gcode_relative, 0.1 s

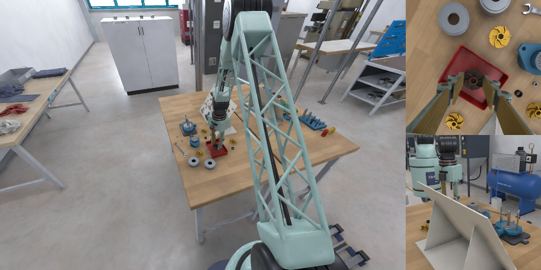R 777 -180 59, 0 0 -100, 90 43 0, 49. Camera 59 182 858, 70 -25 -67, -34 -94 0

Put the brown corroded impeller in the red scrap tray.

G91 G1 X-0.5 Y0.3 Z-7.8 A0.0 B0.0 C0.0 S40.4
